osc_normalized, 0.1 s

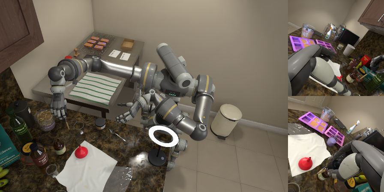R 639 -499 232, 6 11 -99, 93 35 10, 20, tips 12 22 104, 18 54 105, 3 56 106, -10 49 102, -23 50 92. L 540 -255 240, 26 -92 -30, -97 -26 -3, 81, tips 13 11 103, 18 -89 104, 3 -89 106, -11 -90 102, -24 -88 86. Camera 1154 -46 969, -72 -11 -68, -23 97 10

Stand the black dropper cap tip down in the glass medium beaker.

[-0.095, 0.031, -0.016, -0.073, -0.072, 0.008, 0.87, 0.000, 0.013, -0.010, -0.002, -0.006, -0.003, 0.000, 0.000, 0.000, 0.000, 0.000, 0.000, 0.000, 0.000, 0.000, 0.000, -0.001, 0.000, 0.000, 0.000, 0.000, -1.00, 0.000, 0.000, 0.000, 0.000, 0.000, 0.000, 0.000, 0.000, 0.000, 0.000, 0.000, 0.000, 0.000, 0.000, 0.000]
